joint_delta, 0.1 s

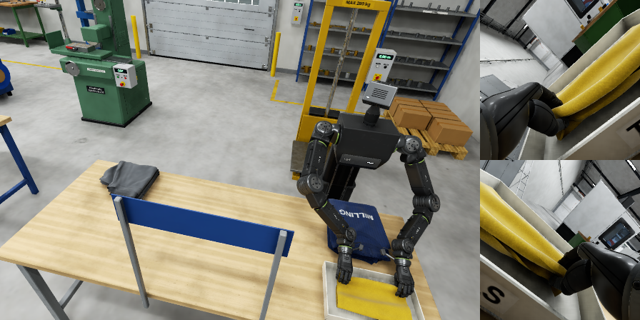R joints 66 13 -118 74 1 -60 118, 596 -42 33, 37 -1 -93, 93 -3 37, 10, tips 16 30 104, 18 53 106, 4 51 105, -11 51 103, -24 51 92. L joints 28 32 -53 80 -13 -36 69, 606 184 34, 38 -2 -93, -93 3 -38, 10, tips 12 -30 103, 18 -52 105, 3 -53 105, -11 -52 103, -24 -52 92. Torso joints 842. Base. Camera 1355 -468 1155, -81 -10 -58, -17 98 7

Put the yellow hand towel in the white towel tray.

R514501508499563526456512t496492501i500503499m500505500r500504499l501506500 L531508473502588468456512t501509502i500496501m500497500r501496499l500495500 B500500500
